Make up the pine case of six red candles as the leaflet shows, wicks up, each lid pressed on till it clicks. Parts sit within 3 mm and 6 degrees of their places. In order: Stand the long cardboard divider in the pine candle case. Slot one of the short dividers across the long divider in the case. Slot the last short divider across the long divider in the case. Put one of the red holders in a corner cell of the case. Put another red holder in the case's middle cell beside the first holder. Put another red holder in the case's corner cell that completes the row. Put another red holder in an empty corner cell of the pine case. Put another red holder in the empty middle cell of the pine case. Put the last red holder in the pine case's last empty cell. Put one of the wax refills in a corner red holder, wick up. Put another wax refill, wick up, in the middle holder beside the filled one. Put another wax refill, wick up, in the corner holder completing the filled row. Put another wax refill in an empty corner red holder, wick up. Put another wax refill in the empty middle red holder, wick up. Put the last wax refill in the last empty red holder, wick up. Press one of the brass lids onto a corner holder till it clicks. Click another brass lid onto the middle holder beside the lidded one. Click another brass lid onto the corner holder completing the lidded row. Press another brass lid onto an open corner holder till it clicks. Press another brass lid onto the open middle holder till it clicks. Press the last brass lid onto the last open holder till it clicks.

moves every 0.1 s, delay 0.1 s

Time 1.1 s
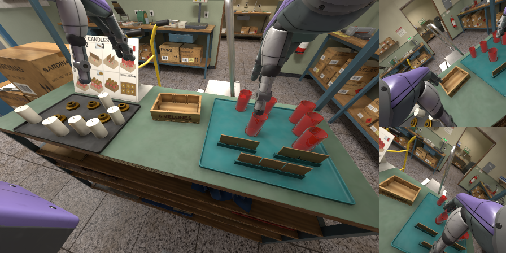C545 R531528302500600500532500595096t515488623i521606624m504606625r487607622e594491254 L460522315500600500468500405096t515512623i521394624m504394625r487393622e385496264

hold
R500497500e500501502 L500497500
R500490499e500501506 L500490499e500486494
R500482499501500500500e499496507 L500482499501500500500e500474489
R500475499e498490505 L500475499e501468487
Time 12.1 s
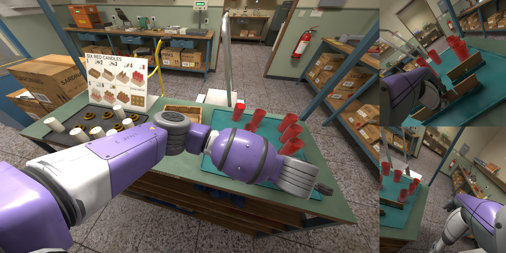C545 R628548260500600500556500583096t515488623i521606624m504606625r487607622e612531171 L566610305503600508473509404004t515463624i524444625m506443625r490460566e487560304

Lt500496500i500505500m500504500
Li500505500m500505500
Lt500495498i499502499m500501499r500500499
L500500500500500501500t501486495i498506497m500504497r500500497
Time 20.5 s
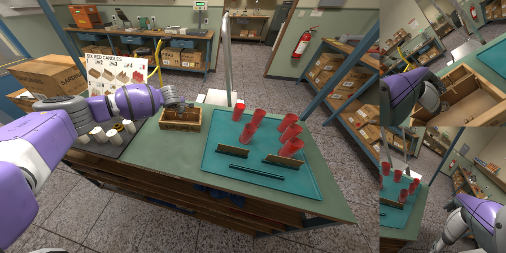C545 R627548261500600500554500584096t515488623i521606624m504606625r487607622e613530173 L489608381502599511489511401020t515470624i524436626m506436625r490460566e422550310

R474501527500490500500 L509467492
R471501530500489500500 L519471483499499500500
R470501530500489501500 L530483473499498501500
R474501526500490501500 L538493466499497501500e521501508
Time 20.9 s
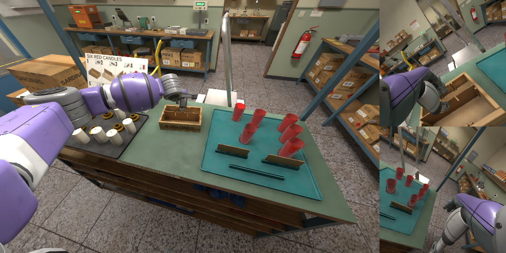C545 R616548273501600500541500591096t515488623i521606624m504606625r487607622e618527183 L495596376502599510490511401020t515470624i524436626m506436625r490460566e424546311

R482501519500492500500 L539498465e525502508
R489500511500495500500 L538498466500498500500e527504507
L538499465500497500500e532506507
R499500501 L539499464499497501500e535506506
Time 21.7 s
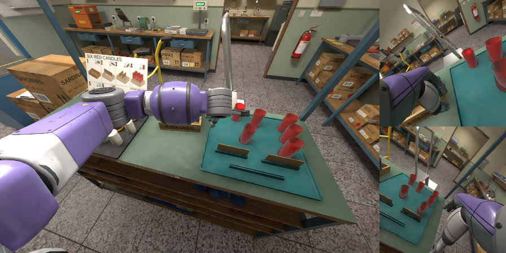C545 R609548280500600500532500595096t515488623i521606624m504606625r487607622e619526189 L526594347501600509497509400020t515470624i524436626m506436625r490460566e448550316

L537498467499498501500
L533498471500498500500
L526499476500498500500e530500494
L516500485
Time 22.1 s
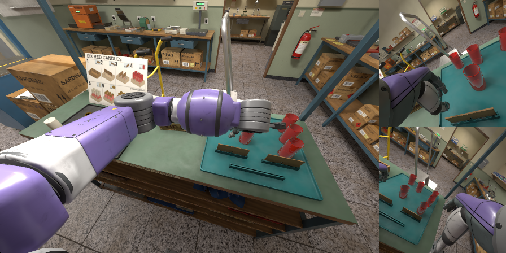C545 R609548280500600500532500595096t515488623i521606624m504606625r487607622e619526189 L541593333500600509501509400020t515470624i524436626m506436625r490460566e467552314

L506500494
hold
hold
hold
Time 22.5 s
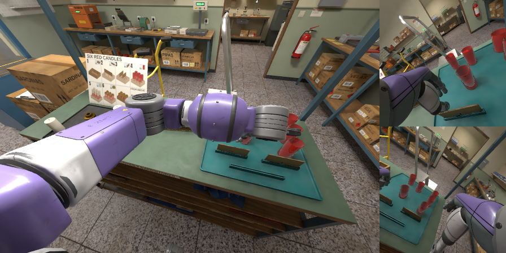C545 R609548280500600500532500595096t515488623i521606624m504606625r487607622e619526189 L546593329500600509502509400020t515470624i524436626m506436625r490460566e472552313

B501499495
B504496483
L501500500 B509492465
B513489450
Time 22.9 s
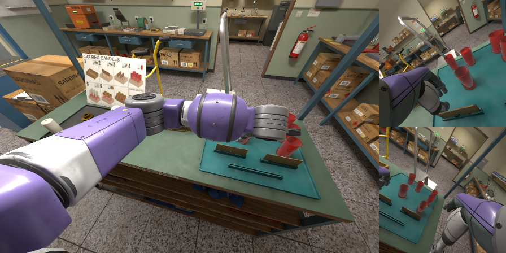C545 R609548280500600500532500595096t515488623i521606624m504606625r487607622e620526189 L546593329500600509502509400020t515470624i524436626m506436625r490460566e472552313

B514487441
B515486437
B514487442
B511489453
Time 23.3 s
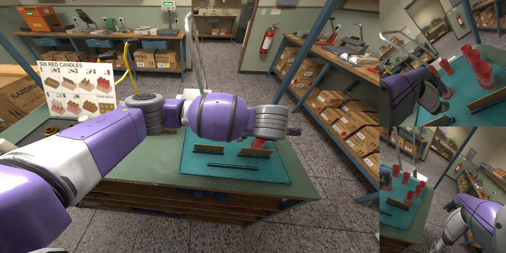C545 R609548280500600500532500595096t515488623i521606624m504606625r487607622e620526187 L546593329500600508502508400020t515470624i524436626m506436625r490460566e475552314

B507493468
hold
hold
hold
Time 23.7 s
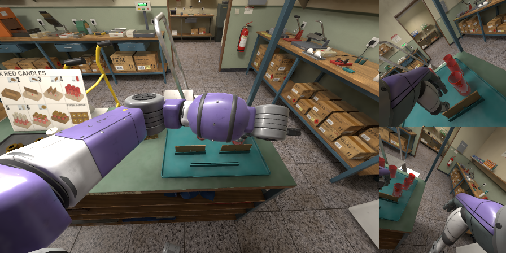C545 R609549280500600500532500595096t515488623i521606624m504606625r487607622e619526189 L546593329499600508502508400020t515470624i524436626m506436625r490460566e471552313

hold
hold
hold
hold
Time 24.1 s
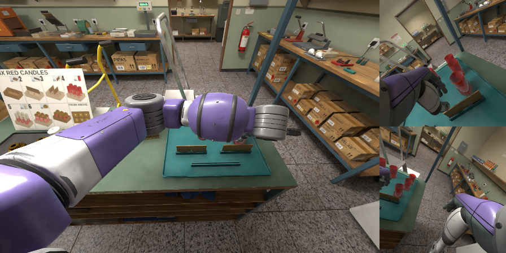C545 R609548280500600500532500595096t515488623i521606624m504606625r487607622e619526189 L546593329500600509502509400020t515470624i524436626m506436625r490460566e472552313

hold
L500506500
L501514501
L501522501
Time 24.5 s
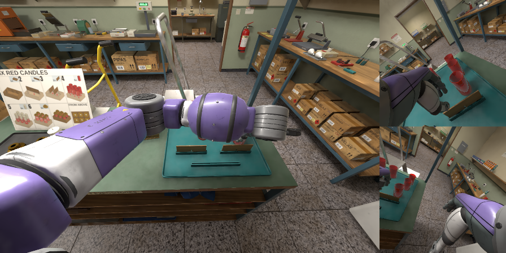C545 R609548280500600500532500595096t515488623i521606624m504606625r487607622e619526189 L546594329500600509502509400020t515470624i524436626m506436625r490460566e472552313

L500526500
L500528499
L500526500
L500520500e500506497
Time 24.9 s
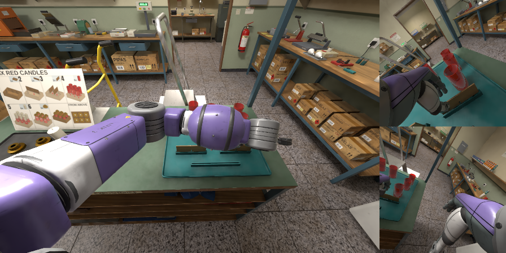C545 R609548280500600500532500595096t515488623i521606624m504606625r487607622e619526189 L546604329500600508502508400020t515470624i524436626m506436625r490460566e471558311

L500512500
L500506500
L500503500
hold
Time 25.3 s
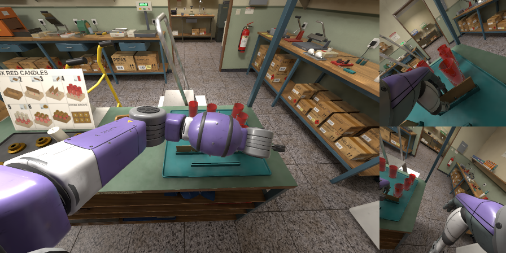C545 R609548280500600500532500595096t515488623i521606624m504606625r487607622e619526189 L546611329500600509502509400020t515470624i524436626m506436625r490460566e471560310

L500500500
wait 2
Lt500495500i500506500m500505500
hold
Li500507499m500505500
Lt500496500i500507499m500505500
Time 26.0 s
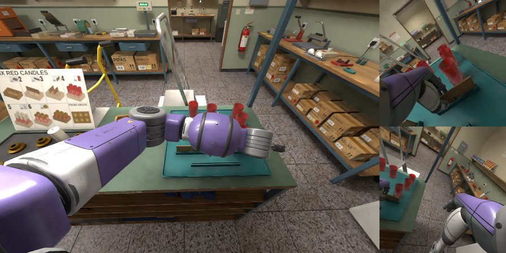C545 R609548280500600500532500595096t515488623i521606624m504606625r487607622e619526189 L546611329500600508502508400011t515466624i524441626m506440625r490460566e471560310

Lt500496500i500506500m500505500
Lt500496500m500505500
Lt500495500i500504500m500505500
Lt500497500i500502500m500505500
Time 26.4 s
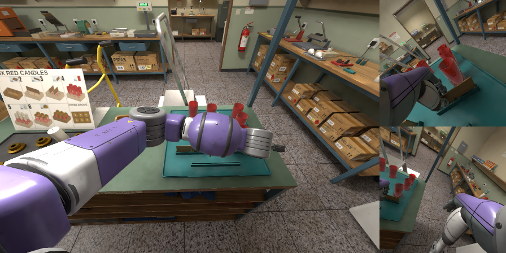C545 R609548280500600500532500595096t515488623i521606624m504606625r487607622e619526189 L546611329500600509502509400002t515463625i524446626m506445625r490460566e471560310

Lt501492497i499505498m500503498r500500499
Lt502484493i497509496m499506496r500500497
Lt503477490i497512495m499508494
Lt503479491i497511495r500500497
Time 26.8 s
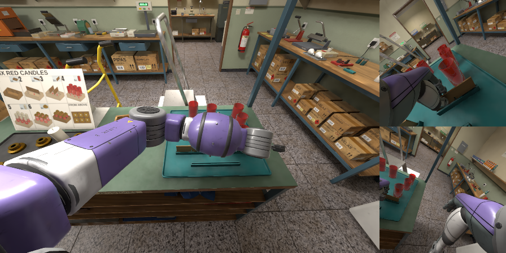C545 R609548280500600500532500595096t515488623i521606624m504606625r487607622e619526189 L546611329500600509502509400000t515461624i523448625m506447625r490460564e471560310

Lt503479491i497512495m499509495r500500497
hold
L500495500r500500497
L500484500
L500471500r500499497
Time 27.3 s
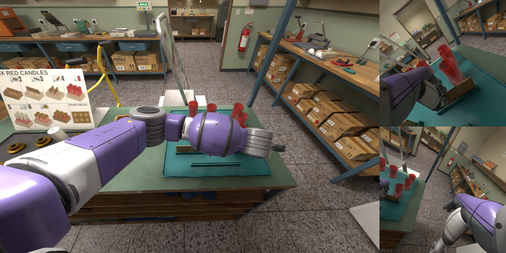C545 R609548280500600500532500595096t515488623i521606624m504606625r487607622e619526189 L546610329500600508502508400000t515460624i523448626m506448624r490460561e471560310

L500459500
L497453502500502500500e498476510
L490451505500505500500r500499498e488466514
L480462510500509501500e472466515
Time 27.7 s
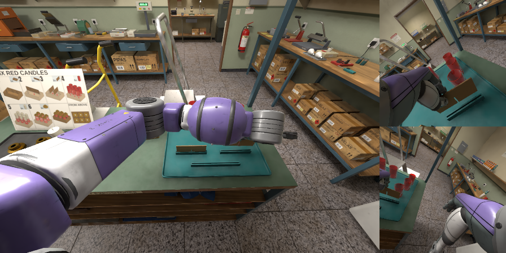C545 R609548280500600500532500595096t515488623i521606624m504606625r487607622e619526189 L545591329501600509500509400000t515460624i523448625m506448624r490459558e469548315

L471481514500515500500e455478511
L464495517499518500500
L462498518499519500500
L462499517500520500500
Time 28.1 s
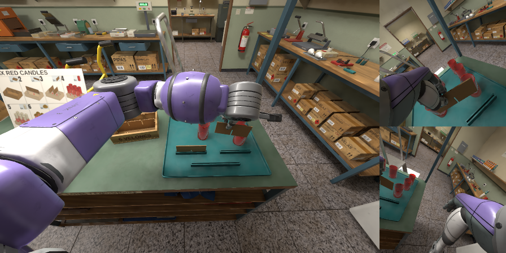C545 R609548280500600500532500595096t515488623i521606624m504606625r487607622e619526189 L534583335502600509481509402000t515460624i523448625m506447624r490458556e453543318

L462500518500520500500
L462501518500519500500
L462501518500519500500
L463501518499519500500
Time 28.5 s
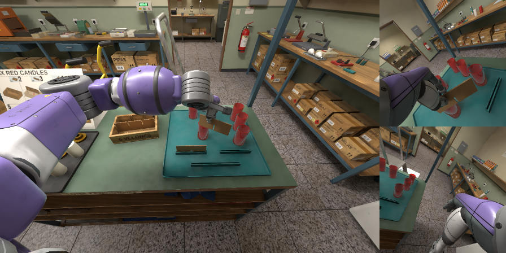C545 R609548280500600500532500595096t515488623i521606624m504606625r487607622e619526189 L518583342504600508453509412000t515460624i523448625m506447624r490458556e428541314

L463500518499519500500
L463499518500519500500
L463500518500519500500
L462500519500520500500
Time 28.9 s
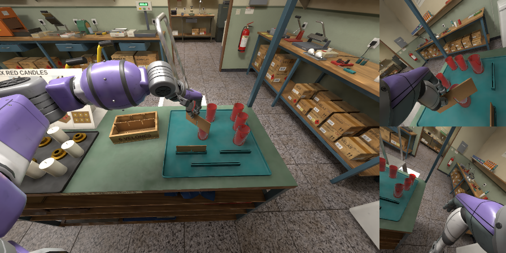C545 R609548280500600500532500595096t515488623i521606624m504606625r487607622e619526189 L502583350506600506430508429000t515460624i523448625m506447624r490458556e410539306

L462500519500520500500
L463500518500519500500
L463500518500519500500
L463500518500519500500t502479491m500508496r500499500
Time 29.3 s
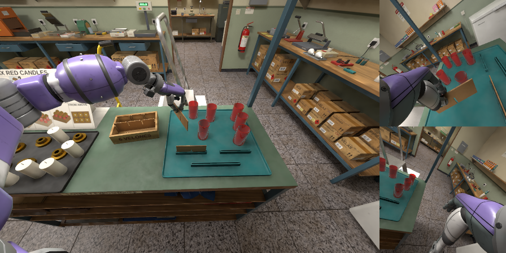C545 R609548280500600500532500595096t515488623i521606624m504606625r487607622e619526189 L485583358507600504413508452000t515460624i523448625m506447624r490458556e402537300

L464500518500520500500
L465500517500520500500e508500507
L466500517500519500500
L469499515500516501500
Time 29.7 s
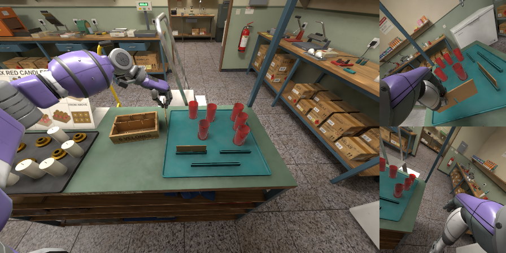C545 R609548280500600500532500595096t515488623i521606624m504606625r487607622e619526189 L469583366509600502403509479000t515460624i523448625m507447625r490457556e403538300

L476500511500513501500
L485500507501509501500
L494500503
hold
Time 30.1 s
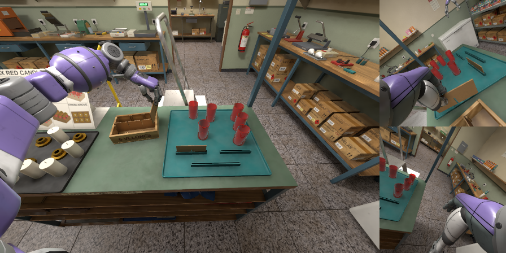C545 R609548280500600500532500595096t515488623i521606624m504606625r487607622e619526189 L459583370509600500400509498000t515460624i523448625m507447625r490457556e408538304

hold
hold
B501502505
B502509519
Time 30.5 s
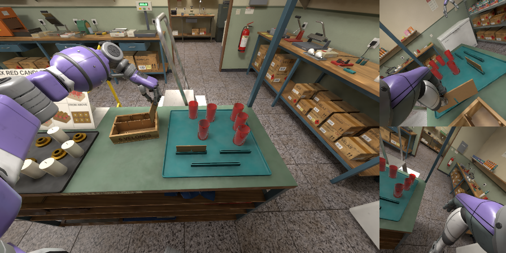C545 R609548280500600500532500595096t515488623i521606624m504606625r487607622e619526189 L458583371508600501400508499000t515460624i523448625m507447625r490457556e408538304

B504518537
L497502502499500499500 B506524549
B506525551
L499501501 B505519540
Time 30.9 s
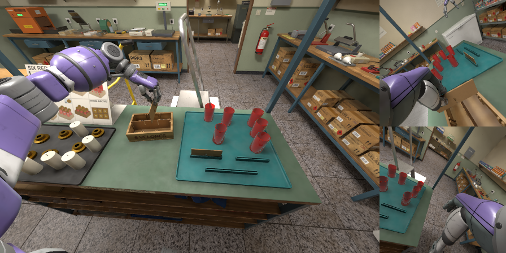C545 R609548280500600500532500595096t515488623i521606624m504606625r487607622e620526185 L458583371509600500400509499000t515460624i523448625m507447625r490457556e411538305

B503511523
hold
hold
hold
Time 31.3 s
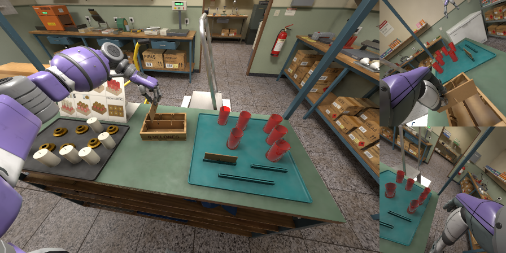C545 R609548280500600500532500595096t515488623i521606624m504606625r487607622e619526189 L458583371509600500400509499000t515460624i523448625m507447625r490457556e408538305

hold
hold
hold
hold
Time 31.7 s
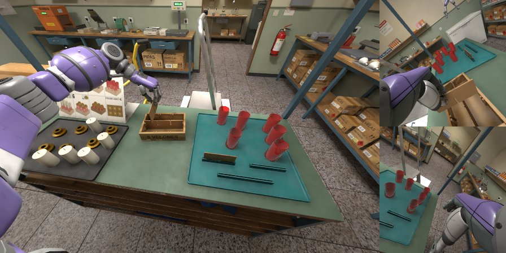C545 R609548280500600500532500595096t515488623i521606624m504606625r487607622e619526189 L458583371509600500400509499000t515460624i523448625m507447625r490457556e409538304

hold
hold
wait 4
L500504500497499500500
L500509501495497500500
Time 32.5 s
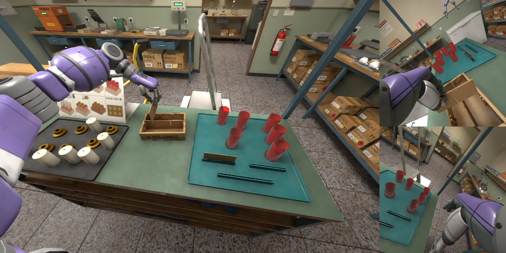C545 R609548280500600500532500595096t515488623i521606624m504606625r487607622e619526189 L458583371509600500400509499000t515460624i523448625m507447625r490457556e408538305

L501511501494497500500
L500510501494497500500
L500511500
L500512500
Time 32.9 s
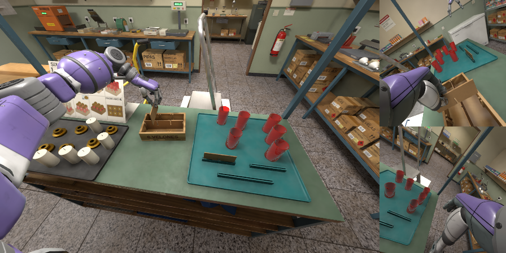C545 R609548280500600500532500595096t515488623i521606624m504606625r487607622e619526189 L458587371509599492401509494000t515460624i523448625m507447625r490457556e412540306

L500512500
L500512500
L500513501499500500500
L500513501
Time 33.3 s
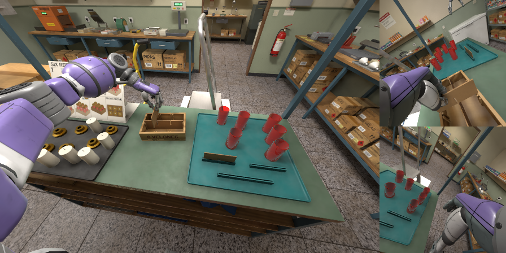C545 R609548280500600500532500595096t515488623i521606624m504606625r487607622e619526189 L459592371509599491401508494000t515460624i523448625m507447625r490457556e412542306

L500508501499500500500
L500503500499500500500
L500501500
hold
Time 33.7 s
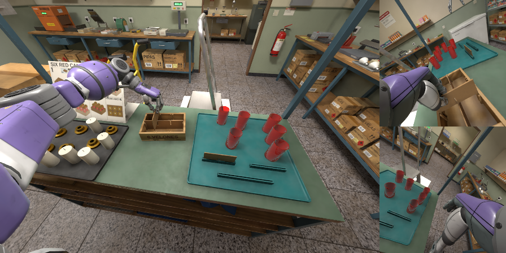C545 R609548280500600500532500595096t515488623i521606624m504606625r487607622e619526189 L459596371509599489401509493000t515460624i523448625m507447625r490457556e414544307

hold
hold
L501502500
L501504500499499500500
L500506500
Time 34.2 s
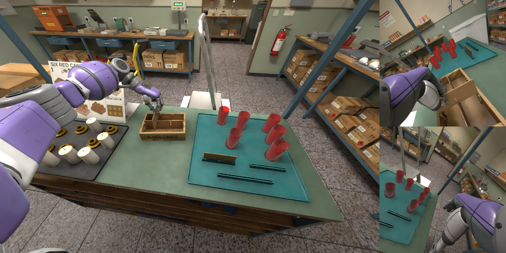C545 R609548280500600500532500595096t515488623i521606624m504606625r487607622e619526189 L459596371509599489401508493000t515460624i523448625m507447625r490457556e415544307

L500507500500500500500
L500505500
L500502501501500500500
L500502500502500500500
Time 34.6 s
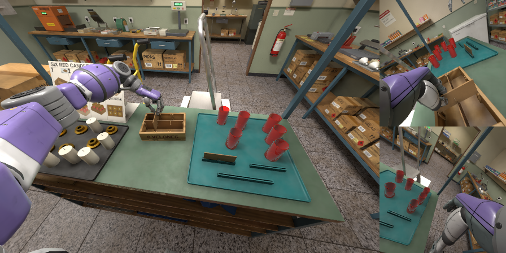C545 R609548280500600500532500595096t515488623i521606624m504606625r487607622e619526189 L459599371509599489401508493000t515460624i523448625m507447625r490457556e415545307

L500503499503500500500
L500504499
L500505499501500500500
L500504499501500500500
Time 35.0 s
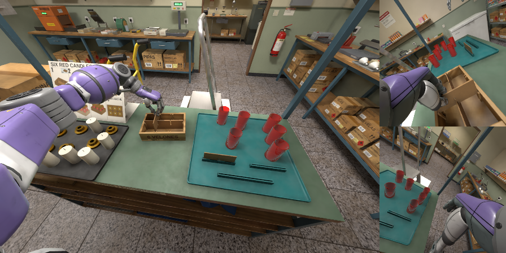C545 R609548280500600500532500595096t515488623i521606624m504606625r487607622e619526189 L459600371509599492401509493000t515460624i523448625m507447625r490457556e414546306

hold
hold
hold
hold
L499507500
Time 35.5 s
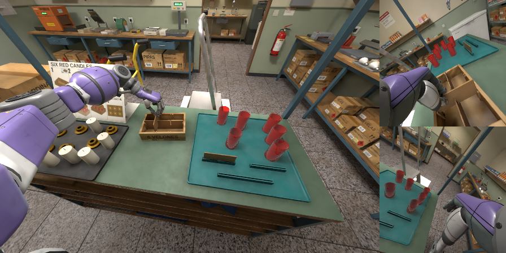C545 R609548280500600500532500595096t515488623i521606624m504606625r487607622e619526189 L459601371509599493401509493000t515460624i523448625m507447625r490457556e413546306

L499514500501500500500
L499517500
L500515500
L500512500
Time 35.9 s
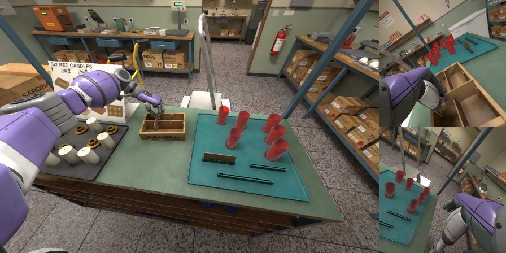C545 R609548280500600500532500595096t515488623i521606624m504606625r487607622e619526189 L458606371509599493401509493000t515460624i523448625m507447625r490457556e414548306

L500509500
L500505500
hold
L499502500
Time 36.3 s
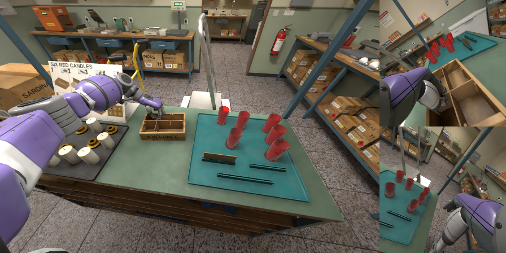C545 R609548280500600500532500595096t515488623i521606624m504606625r487607622e619526189 L459610371509599493401509493000t515460624i523448625m507447625r490457556e415550306

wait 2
Lt501490497i499506498m499505498
Lt501500500i500501500m500501500
Lt500501500i500499500m500499500
Lt500501500i499498500m500498500
Lt500502499i500498499m500498499
Lt500502500i500497500m500497500
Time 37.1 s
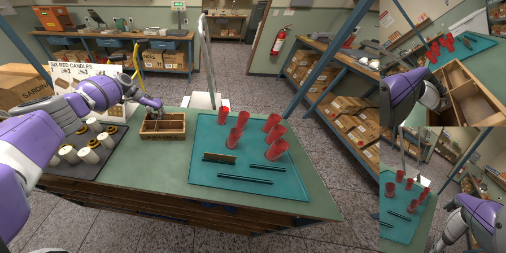C545 R609548280500600500532500595096t515488623i521606624m504606625r487607622e619526189 L458610371509599493401509493002t515462624i523446626m507445625r490457556e415550306

Lt500509500i500489499m500490500r500501504
Lt500507501r500502506
Li500493500m499494501r500503507
Lt500502500m499499500r500501505
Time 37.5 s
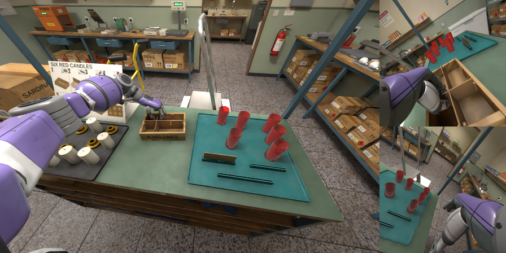C545 R609548280500600500532500595096t515488623i521606624m504606625r487607622e619526189 L458610371509599493401509493016t515468624i523438625m507437625r490458559e415550306

L500494500t500501500m499500500r500501504
L500483500e494489500
L504474497500497500500
L511468492500493500500r500500501
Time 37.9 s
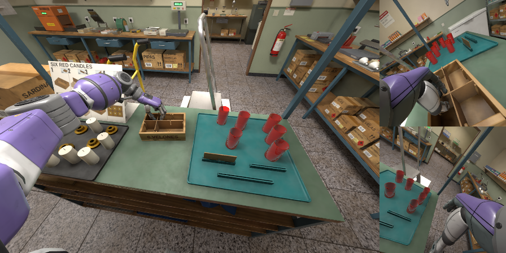C545 R609548280500600500532500595096t515488623i521606624m504606625r487607622e619526189 L458607371509599493401509493020t515470624i523436625m506436625r490460565e414548306

L518473485500489500500
L526486479501485500500
L530498475501483501500
L531501475500482500500
